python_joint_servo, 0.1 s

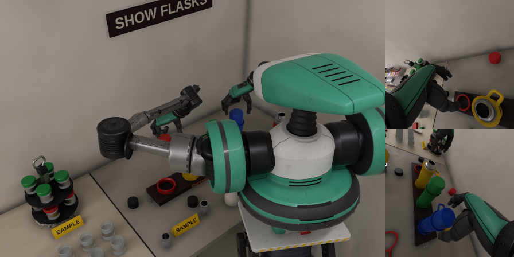R joints 83 21 -82 69 104 -60 -39, 542 35 234, 1 2 -100, 16 99 2, 77, tips 15 1 124, 24 92 126, 6 93 125, -10 40 64, -22 39 59. L joints 99 72 -102 125 56 -101 115, 413 332 247, 0 0 -100, -45 -89 0, 68, tips 15 -5 124, 24 -88 126, 6 -87 125, -10 -41 66, -21 -39 60. Torso joints 385. Base. Camera -723 358 1116, 80 -8 -60, -13 -99 -3
right.servo_j([1.441, 0.364, -1.435, 1.209, 1.809, -1.051, -0.682])
right.gripper.move(0.077)
right.move_thumb(0.015, 0.001, 0.124)
right.move_index(0.024, 0.092, 0.126)
right.move_middle(0.006, 0.093, 0.125)
right.move_ring(-0.010, 0.040, 0.064)
right.move_little(-0.022, 0.039, 0.059)
left.servo_j([1.733, 1.256, -1.783, 2.190, 0.982, -1.771, 2.001])
left.gripper.move(0.068)
left.move_thumb(0.015, -0.005, 0.124)
left.move_index(0.024, -0.088, 0.126)
left.move_middle(0.006, -0.087, 0.125)
left.move_ring(-0.010, -0.041, 0.066)
left.move_little(-0.021, -0.039, 0.060)
torso.move(0.385)
base.move(0.000, 0.000, 0.000)

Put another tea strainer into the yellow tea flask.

right.servo_j([1.503, 0.367, -1.445, 1.220, 1.842, -1.079, -0.656])
right.move_index(0.024, 0.093, 0.125)
right.move_middle(0.006, 0.092, 0.125)
right.move_ring(-0.010, 0.040, 0.066)
right.move_little(-0.021, 0.040, 0.059)
left.servo_j([1.737, 1.356, -1.788, 2.271, 0.935, -1.689, 1.868])
left.gripper.move(0.064)
left.move_thumb(0.015, -0.012, 0.124)
left.move_index(0.024, -0.087, 0.126)
left.move_middle(0.006, -0.085, 0.125)
left.move_ring(-0.010, -0.041, 0.065)
torso.move(0.383)
